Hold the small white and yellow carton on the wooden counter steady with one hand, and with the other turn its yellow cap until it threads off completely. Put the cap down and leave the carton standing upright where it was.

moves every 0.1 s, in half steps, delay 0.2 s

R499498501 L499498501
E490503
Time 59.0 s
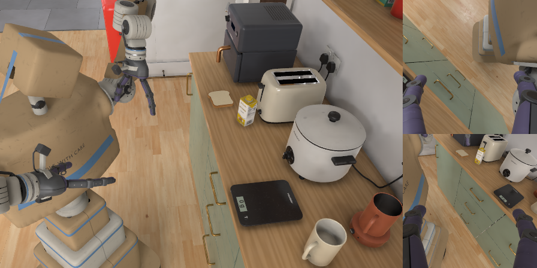C543 R435660383551551569586478453126t500426646i500574647e342629317 L452665458493596471416510553126t500575646i500426647e450621538

E465510
E432519
E403528
E386533
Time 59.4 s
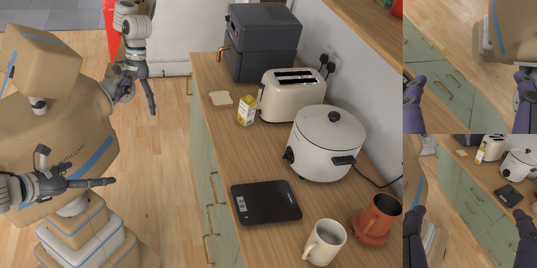C543 R435660383551551569586478453126t500426646i500574647e342629317 L452665458493596471416510553126t500575646i500426647e450621537

E389532
E410526
E445516
hold
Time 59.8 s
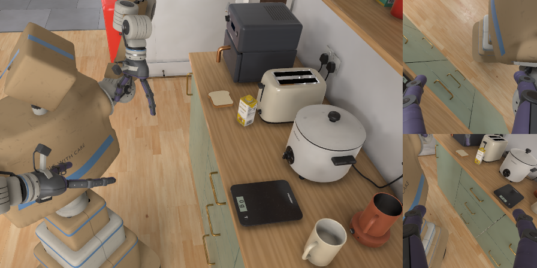C543 R435660383551551569586478453126t500426646i500574647e342629317 L452665458493596471416510553126t500575646i500426647e450621537

hold
hold
hold
hold
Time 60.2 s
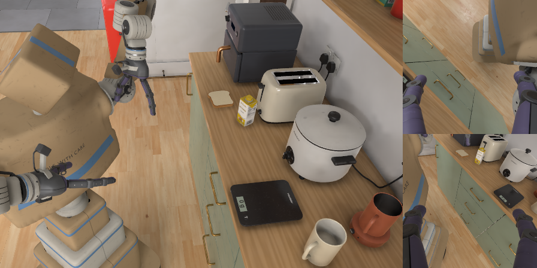C543 R435660383551551569586478453126t500426646i500574647e342629317 L452665458493596471416510553126t500575646i500426647e450621538

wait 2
R498492502e503504492 L496492502
R496482502e508504485 L496482502e488482503
R496472502e508496483 L498472502e482470502
R498462502e510486485 L498464502e484460502
R498454502e512478487 L498456502e484454500
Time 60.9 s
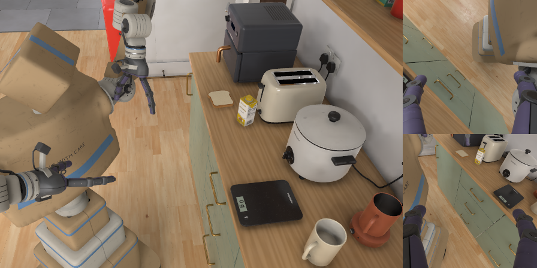C543 R435658383551551569586478453126t500426646i500574647e343630316 L452663458493595471416510553126t500575646i500426647e448619538

R498448502e511474489 L498448502e482450498
R498448502e509472491 L498446502e482452498
R498452500e509472493 L498452502e488456499
R498456500e507470495 L498456500e492456499
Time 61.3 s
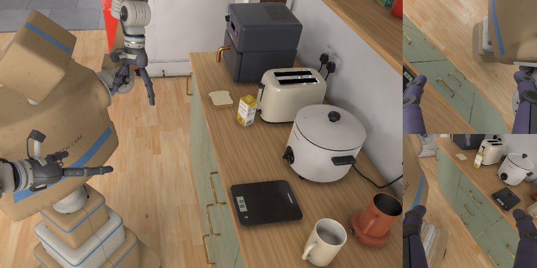C543 R435649383551551569586478453126t500426646i500574647e345625313 L452653458493595471416510553126t500575646i500426647e444609538

R500462502e507470495 L498462500e496458500
R500458502e509470495 L498460502e494458499
R498460502e507470495 L500462502e494460499
R498458502e507470495 L498458502e494458499
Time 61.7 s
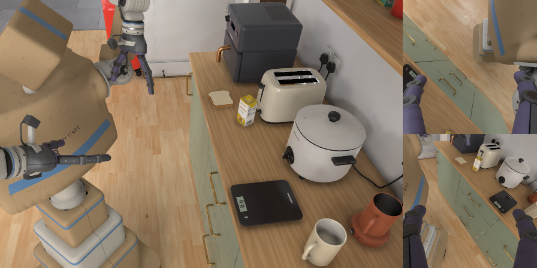C543 R435639383551551569586478453126t500426646i500574647e346618312 L452644458493595471416510553126t500575646i500426647e442600538

R498460502e507470495 L498460502e496460500
R498456502e506468497 L498456502e494458499
R498460502e506470497 L498460502e496458500
R498460502e507468495 L498460502e496458500
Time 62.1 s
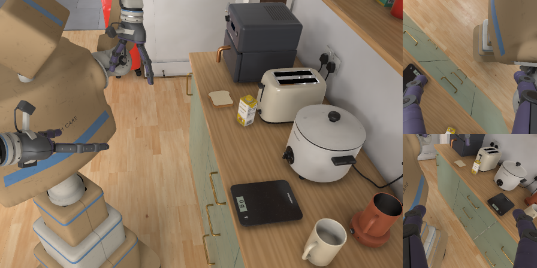C543 R435630383551551569586478453126t500426646i500574647e348612311 L452635458493595471416510553126t500575646i500426647e441591538

R498460502e507468495 L498458502e496458500
R498458502e509470495 L498456502e494458499
R498458502e509470495 L498460502e494458499
R498456502e508468497 L498458502e494456499
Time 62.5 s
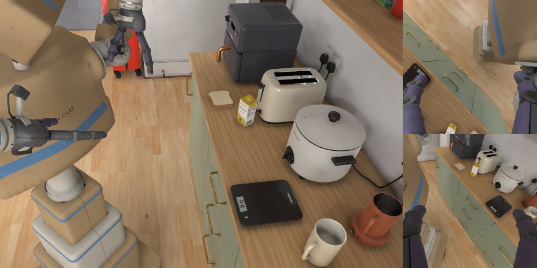C543 R435622383551551569586478453126t500426646i500574647e349605310 L452626458493595471416510553126t500575646i500426647e440581538

R498456502e509468495 L498458502e496456500
R498458502e511470495 L498458502e496456500
R498462504e511472493 L498462502e496456500
R498470502e511478493 L498470502e498462502
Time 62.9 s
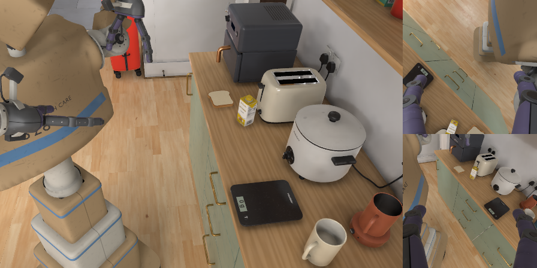C543 R435614383551551569586478453126t500426646i500574647e351598309 L452618458493595471416510553126t500575646i500426647e438572538

R498480502e511492493 L498480502e498474500
Re511504495 Le496490500
hold
L498496502
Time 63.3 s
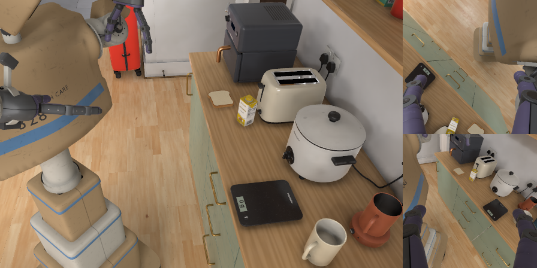C543 R435607383551551569586478453126t500426646i500574647e353593307 L452611458493596471416510553126t500575646i500426647e438564538

hold
hold
hold
L500496500498498500500
L506492499494494501500
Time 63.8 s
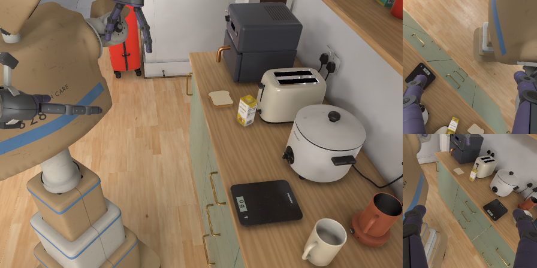C543 R435606383551551569586478453126t500426646i500574647e354594307 L452611458493596471416510553126t500575646i500426647e437564538

L514486500490488501500
R498496502 L524480499484482502500
L536474498477476503500e496520520
L546470501473470505500e493524523
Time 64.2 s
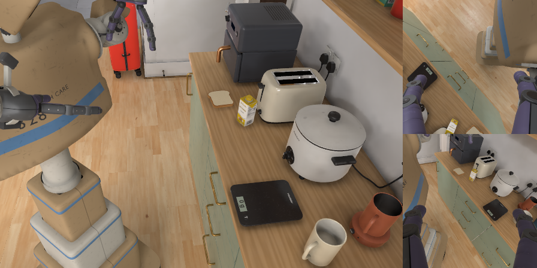C543 R435606383551551569586478453126t500426646i500574647e354594307 L455609457495594465413513547126t500575646i500426647e438565539

L556466506469464508500e499530530
L567464514465460510500e502536532
L578464521462456512500e502544534
L587468530460452515500e504548533
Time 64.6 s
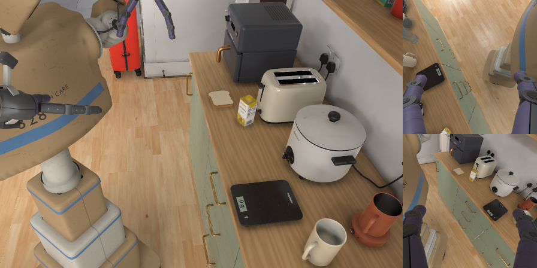C543 R435606383551551569586478453126t500426646i500574647e354594307 L467602457500583445403514521126t500575646i500426647e437571545

L598474540457448519500e508554535
L605484548459446523500
L608500557461446528500
L612518561462444532500
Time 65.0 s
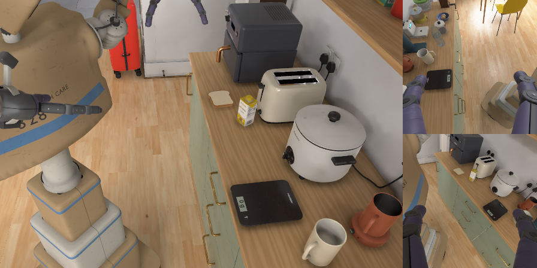C543 R435606383551551569586478453126t500426646i500574647e354594307 L488596464514563424402500482126t500575646i500426647e439582553

L615538564463444538500
L610560561467446540500e530568516
L604582554473448543500e541568507
L596602543481452546500e544560501
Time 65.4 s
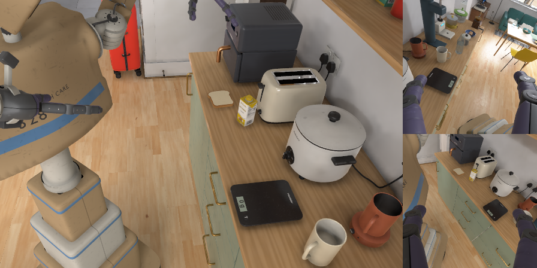C543 R435606383551551569586478453126t500426646i500574647e354594307 L514602477532546417421465450126t500575646i500426647e444596558

L585620534489454547500e549556494
L572632524494458548500e550550490
L559638515502462549500e556542482
L545640511511464546500e559538479
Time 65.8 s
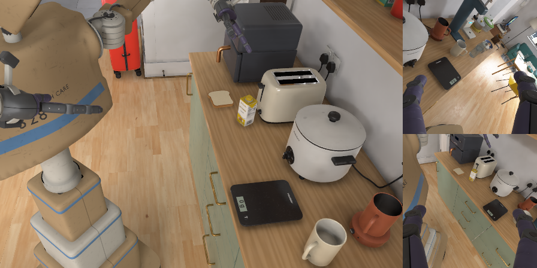C543 R435606383551551569586478453126t500426646i500574647e354594307 L533622486542547422453438437126t500575646i500426647e454610559

L531634510517466540500e555530476
L519626512522470537500e551518474
L510618519529472532500e550510470
L507606527533474528500e548504467
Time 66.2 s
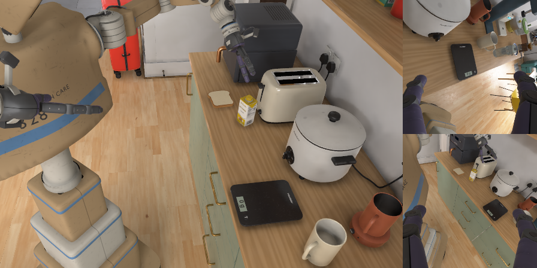C543 R435606383551551569586478453126t500426646i500574647e354594307 L545657489541568439499433426126t500575646i500426647e465618555

L504588537536476522500e544498469
L501570544536478518500
L500554552537480512500
L500540556537482508500e529488475
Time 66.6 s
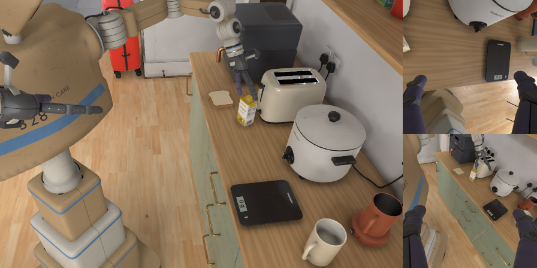C543 R435606383551551569586478453126t500426646i500574647e354594307 L547680497534587464525455414126t500575646i500426647e475620549

L499526560536484506500e527488475
Re502498500 L501514559534486504500e523480478
Re502500502 L501506557530488501500e520478480
L503496557528488499500
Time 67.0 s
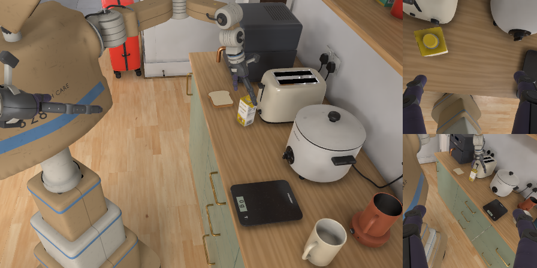C543 R435606383551551569586478453126t500426646i500574647e354593307 L547690510530595492539480410126t500575646i500426647e481618544

L501494546522490499500
L498494534518492500500
L497494522512494499500
L497494510
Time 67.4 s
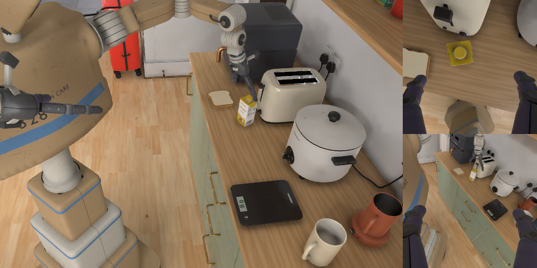C543 R435606383551551569586478453126t500426646i500574647e353594307 L548690521530595510545495411126t500575646i500426647e483615542

L498496504
L496496502502500500500
L496496500
hold
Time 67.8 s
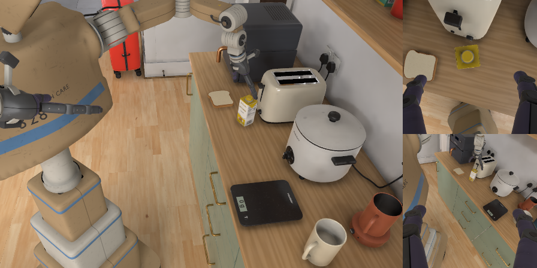C543 R435606383551551569586478453126t500426646i500574647e353594307 L549689524530594516548500412126t500575646i500426647e484614541

R496498500504504504500t500508500i500492500 L498500500t500492500i500508500
R496498500514514518500t500512500i500488500 L500508502500498500500t500488500i500512500
R496498500526526535500t500511500i500489500 L504514504500496498500t500489500i500511500
R496498500540540555500t500509499i500490499 L507520507500496498500t500491500i500511500
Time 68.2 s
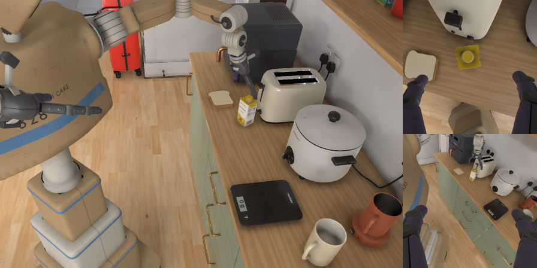C543 R435606383551551569585483450122t500430647i500569647e353594307 L549690524530594516548500412123t500570646i500431647e484614540

R496498500550550568500t500506500i500489500 L509524507500494500500t500494500i500511500
R496498500554552571500t500505500i500491500 L509528507500494500500t500495500i500511500
R496498500554554573500t500506500i500495500 L509530507500494498500t500495500i500511500e514510487
R494498499554554573500t500501500i500499500 L509530509500494498500t500493500i500511500e511516489
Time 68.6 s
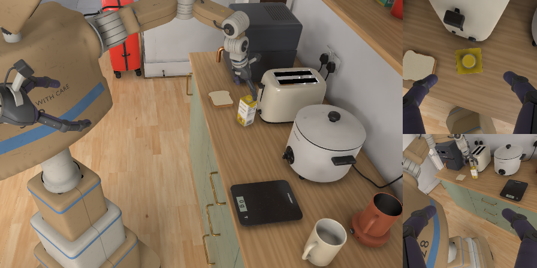C543 R435606383551551569560536429096t500442646i500555647e354594307 L551696526529594518551500414097t500558646i500445647e486614538

R494498501554554573500t500503501i500488500 L509530507t500493500i500511500
R496498500554554573500t500502500i500499500e504500500 L507528505t500492500i500504500
R496498500554554573500t500501500i500498500 L505526507t500492500i500505500
R496498500554554573500t500502499i500505499 L505524505t500492500
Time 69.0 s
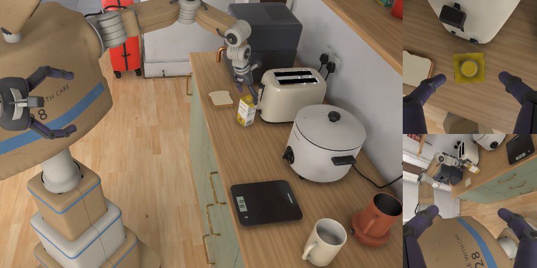C543 R435606383551551569506579438089t500445646i500550647e355596306 L554703528528594519554501416079t500551646i500456647e489617536

R496498500556554575500i500503500 L505522505t500503500i500502500
R496496500554554573500 L504518504t500497499i500512498
R496498500554554575500i500501500e504498500 L502516502t500500499i500501500
R494498499554554573500 L502512502t500489499i500512498
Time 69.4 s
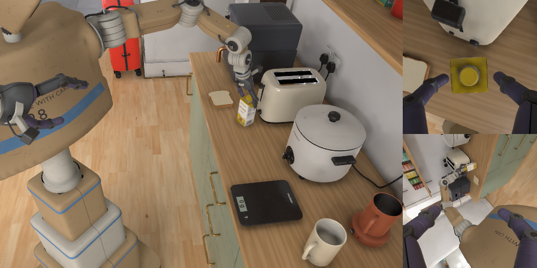C543 R435606383551551569442580484085t500448646i500550647e356596306 L556709529529594519554501416067t500544647i500460647e490618533

R494498499556554573500 L500508504t500496500i500495500
R496498500554554573500 L498502502
R496498500554554575500
R496498500556554575500
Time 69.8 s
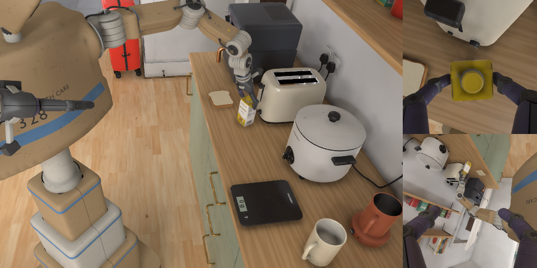C543 R435606383551551569414523546086t500448646i500551647e357597306 L557713530529594519554500416056t500538646i500466646e491620532

R496498500556554573500
R496496500556554575500e504500500
R496498500552552570500
R496498500540540555500
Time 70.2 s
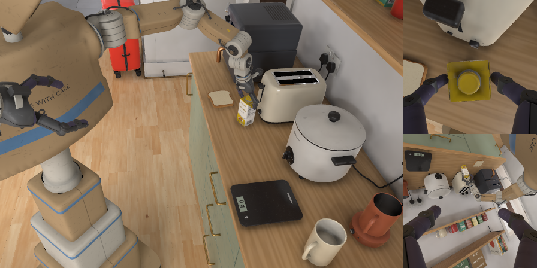C543 R435606383551551570447454572086t500448646i500551647e358599306 L557713530529594519554500416061t500539646i500461646e491620532

R496498500526526537500
R496498500514514518500
hold
R494498499500500500500
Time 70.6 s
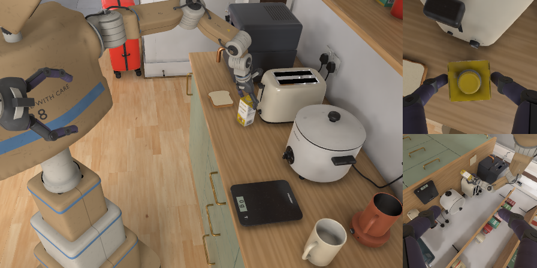C543 R435606383551551569489424564086t500448646i500551647e359598306 L557713530529594519554500416061t500539646i500461646e491620532

Lt500495500i500505500
hold
Lt500495500
Lt500495500i500505500
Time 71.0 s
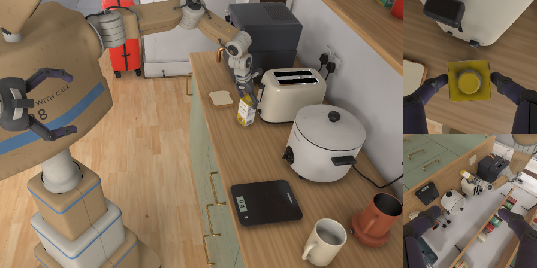C543 R435606383551551569490423564086t500448646i500551647e359599306 L557713530529594519554500416057t500537646i500463646e491620532

Lt500499500i500501500
Lt500491498i500514498
Lt500483495i500526493
Lt500478493i500533489
R500506500502502500500 L496490496i500532490
R513534495509510507500 L493472489t500477493i500533489
R523560489516518514500 L488458482500506500500t500478494
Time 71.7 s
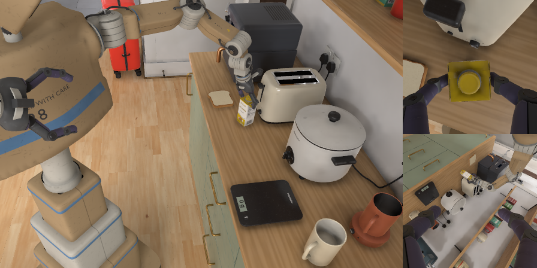C543 R435606383551551569490423564086t500448646i500551647e359599306 L557713530529594519554500416048t500532645i500467646e491620532

R528574487522522519500 L485460472500518500500
R529578489524522519500 L479470459500530500500
R531578490522522519500 L472474442500536500500
R531574490522522519500 L466474428500536500500
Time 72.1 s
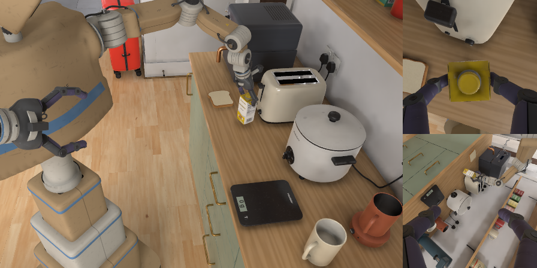C543 R441618382554548569505416555086t500448646i500551647e360607304 L555707526530594517548500413048t500532645i500467646e489618535

R529570491524522519500 L461476417500534500500
R529570491526524519500e508546499 L458478409498532502500
R529566491524522517500e504546502 L458480407498528502500
R527564493524522517500e511548505 L458482409500526502500
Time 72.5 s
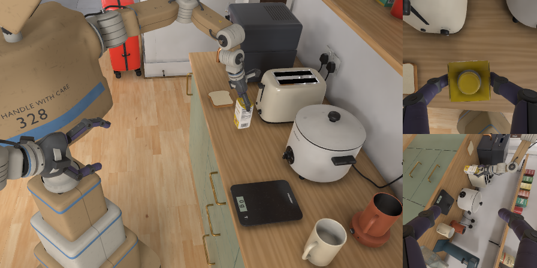C543 R448635380558545568525411537086t500448646i500551647e362618303 L549702510534594509523500403048t500532645i500467646e487617537

R527562495526522519500e511548507 L458482407500526502500
R527558495526520519500e507546507 L459482405500524500500
R527556495526520517500e509546509 L457484406500524500500
R525554497526520517500e509544511 L458486409498522502500
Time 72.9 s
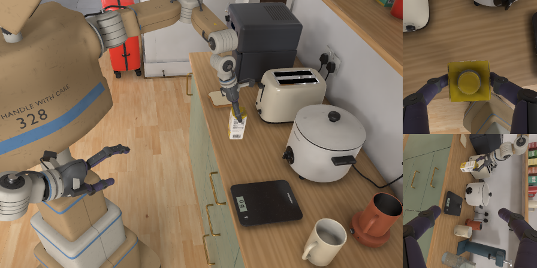C543 R456650378562540567543411514086t500448646i500551647e363628304 L541699490535594501503500400048t500532645i500467646e491615532

R524552499528520517500 L459484405498522502500
R524548499528520517500 L457484406500522502500
R522546501528518517500 L456486408500522500500
R522544501528518517500 L458484407500522500500
